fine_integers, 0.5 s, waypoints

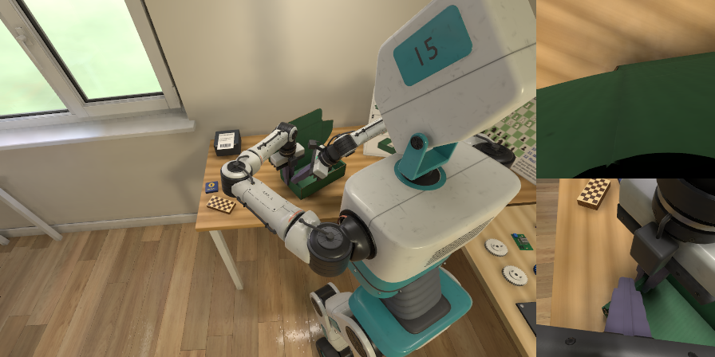R 460 85 851, 42 50 -76, 76 -64 0, 0. L 512 87 797, 0 0 -100, 9 -100 0, 9. Base. Camera -160 433 1648, 63 -24 -74, -45 -89 -9
46036,8511,85084,-24494,-11392,-9045,0,51154,8715,79694,-31362,-1350,-69,850,0,0,0

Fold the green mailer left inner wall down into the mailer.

46071,8362,82749,-24570,-11357,-8933,238,51168,8718,78247,-31434,-1339,-29,661,2,-9,-4
